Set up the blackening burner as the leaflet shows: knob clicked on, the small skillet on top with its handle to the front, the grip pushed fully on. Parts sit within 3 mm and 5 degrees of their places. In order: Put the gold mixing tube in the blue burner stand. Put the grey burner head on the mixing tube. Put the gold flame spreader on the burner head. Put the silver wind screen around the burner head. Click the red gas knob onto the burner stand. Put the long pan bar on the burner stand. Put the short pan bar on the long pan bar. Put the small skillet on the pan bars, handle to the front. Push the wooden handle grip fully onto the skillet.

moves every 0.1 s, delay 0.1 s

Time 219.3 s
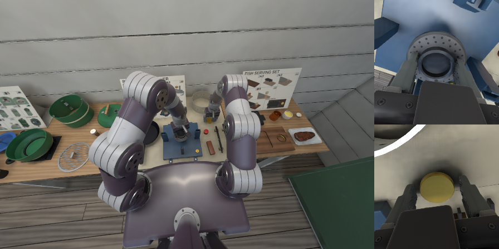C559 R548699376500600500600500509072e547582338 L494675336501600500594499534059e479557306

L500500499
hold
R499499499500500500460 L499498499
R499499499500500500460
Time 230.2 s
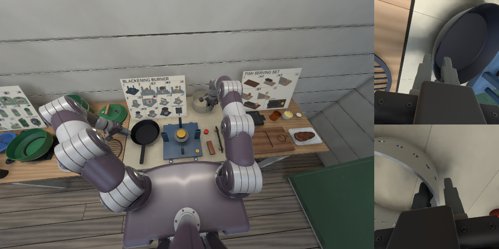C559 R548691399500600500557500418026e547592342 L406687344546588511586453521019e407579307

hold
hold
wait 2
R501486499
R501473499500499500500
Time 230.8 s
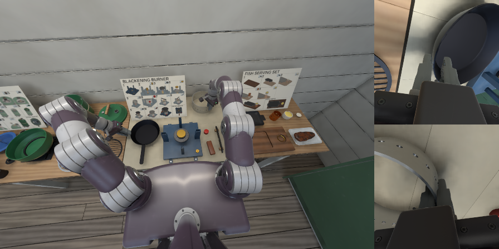C559 R548691398500600500557500418007e547591342 L406687344546588511586453521019e407579307

R500462499501493500500
R500458498501487501500
R500458496501483501500
R499461494501482501500
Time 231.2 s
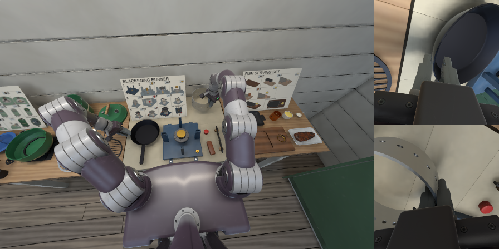C559 R548677398500600500567500426008e547580338 L407687344546588511586453521019e407579306

R498466491501482500500
R498469488501482500500
R497471483500482501500
R495472478500482501500
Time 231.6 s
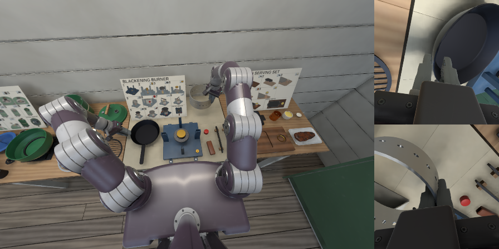C559 R547664394501600500584499446008e547568333 L406687344546588511586453521019e407579306

R494477473500482501500
R493482469500481501500
R492487466500481501500
R491489465500482501500
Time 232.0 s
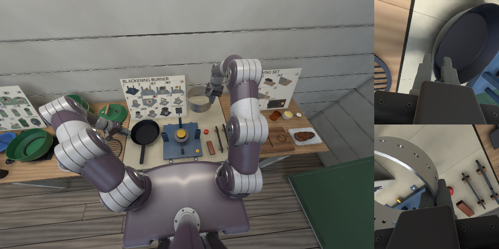C559 R544656383501600500596499471008e545557324 L406687344546588511586453521019e407579307

R488490466500482501500
R485490467500482501500
R483490469499482501500
R481490472499481501500
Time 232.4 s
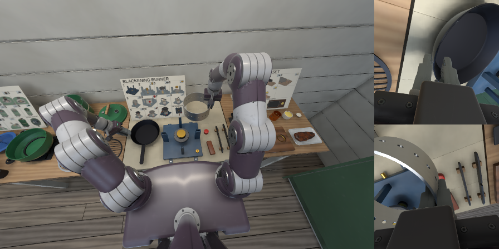C559 R539653370501600500600499497008e542549315 L406687344546588511586453521019e407579307

R478491474499481501500
R475491475500481502500
R472490477500482502500
R471490478500482502500
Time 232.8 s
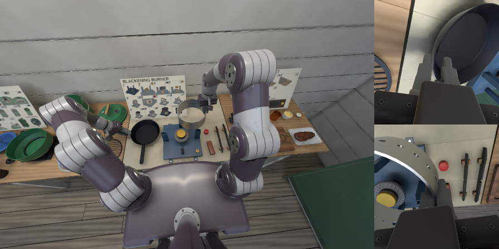C559 R529650360501600500597499525008e538544308 L407687344546588511586453521019e407579307

R470490479499481501500
R470492479499482501500
R474497482499484502500
R480504486499487502500
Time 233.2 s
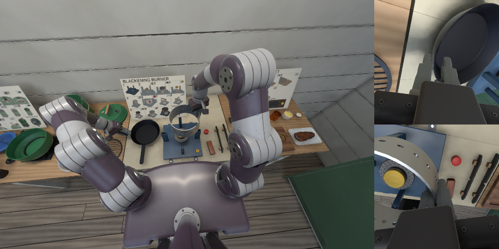C559 R517647352501600500587499549008e533542303 L407687344546588511586453521019e407579307

R488512491499492502500
R495516495
R499510497
R500503498
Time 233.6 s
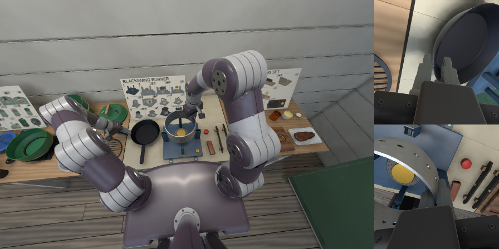C559 R512653349501600500582500557008e530544305 L407687344546588511586453521019e407579307

R500498499500500501500
hold
hold
R501506498498499503500
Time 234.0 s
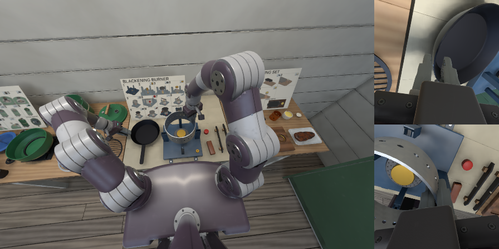C559 R512653349501600500582499557008e530544305 L407687344546588511586453521019e407579307

R501514498498499504500
R501517499
R501516499499500502500
R501520498
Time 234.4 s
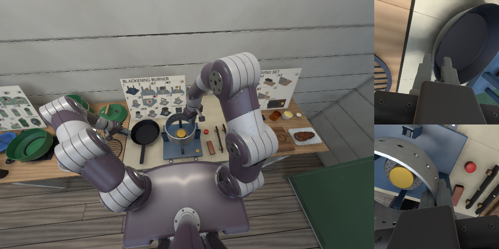C559 R512659349498600499582502557008e529547309 L407687344546588511586453521019e407579307

R501526498
R500531499
R500534499
R500532499
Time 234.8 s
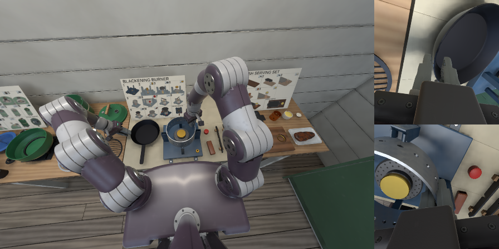C559 R512671349498600498582503557008e526555316 L407687344546588511586453521019e407579307

R501528498
R501521499
R501516499
R500507499
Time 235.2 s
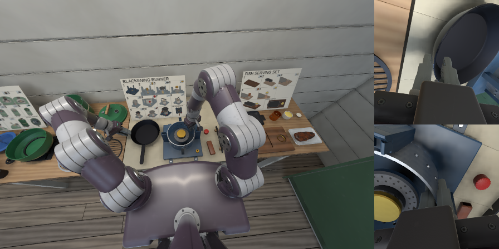C559 R512683349498600498582503557008e524563321 L407687344546588511586453521019e407579307

R500501499
Re497498504
hold
hold
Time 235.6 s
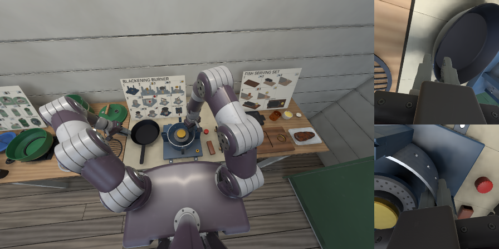C559 R512684349498600499582503557008e524563322 L407687344546588511586453521019e407579307

hold
R501501499500500500514
hold
hold
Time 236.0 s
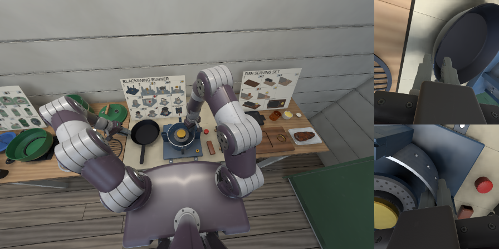C559 R512684349498600499582502557021e524563322 L407687344546588511586453521019e407579307

R501499499
R501497499
R501487499
R501475499
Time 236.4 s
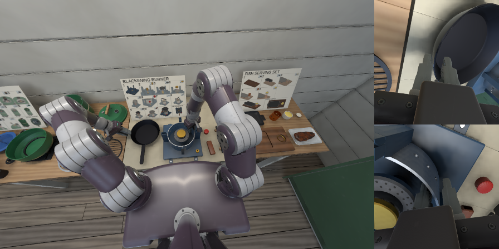C559 R512684349498600498582503557022e524562321 L407687344546588511586453521019e407579307

R501463499
R504457499500499500530
R516460501500496500500
R531469504500494500500
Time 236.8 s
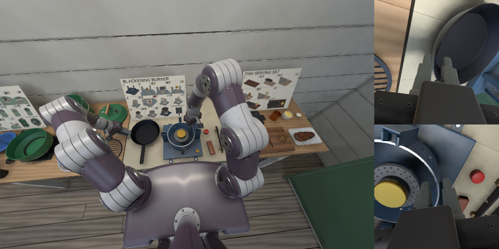C559 R513669349498600499581503558045e529551313 L407687344546588511586453521019e407579307

R543482507500492499500
R548495507500491499500
R544513507500491499500
R537529505501491498500
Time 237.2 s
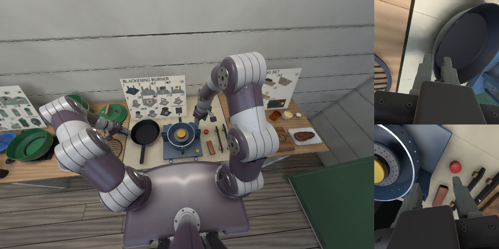C559 R529663352498600499574502567052e539549313 L407687344546588511586453521019e407579307

R525541504501492498500
R515546502501493499500
R507546501501495499500
R504542499501497499500
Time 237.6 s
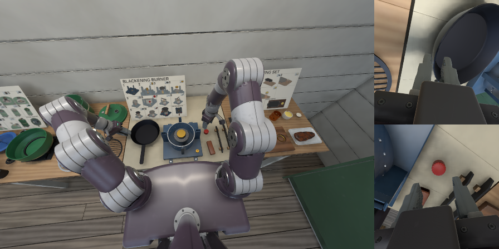C559 R538680353499600499566501575052e541561324 L406687344546588511586453521019e407579307

R502533499
R501524499
R501513499
R501505499
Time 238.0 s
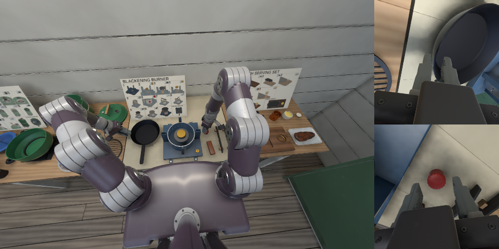C559 R539693353500600500565500576052e541569329 L407687344546588511586453521019e407579307

hold
hold
R500507499
R501514499500499500500
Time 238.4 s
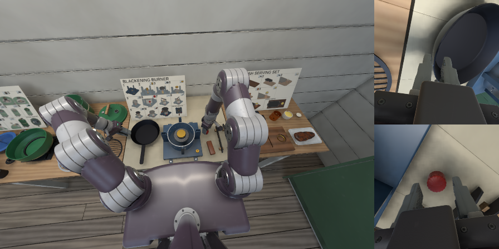C559 R539693353500600500565500576052e541570330 L407687344546588511586453521019e407579307

R501516499
R501513499
hold
R501502499
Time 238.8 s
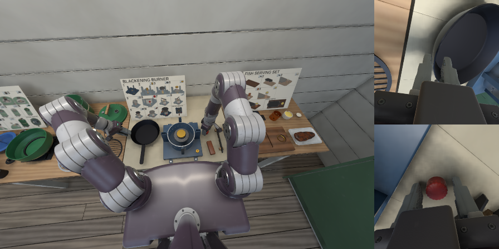C559 R539700352500600500564500577052e540575332 L406687344546588511586453521019e407579307

hold
R501500499500500500460
R500499499500500500460
R500499499500500501460
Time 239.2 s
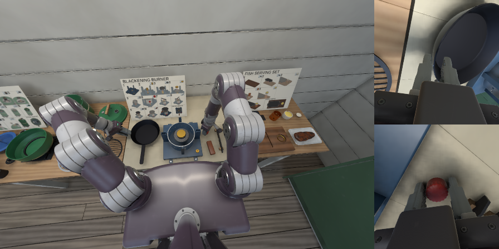C559 R539700353500600500564500577034e540575332 L407687344546588511586453521019e407579307

hold
R501499499501500500500
hold
hold
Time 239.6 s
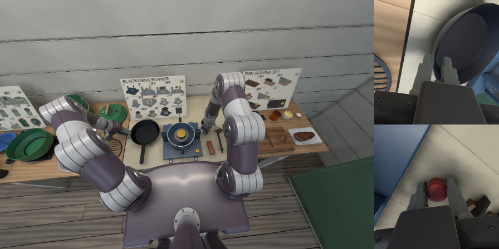C559 R539700352500600501564500577034e540575332 L406687344546588511586453521019e407579307

hold
R501487500
R501473498
R502461491500497500500
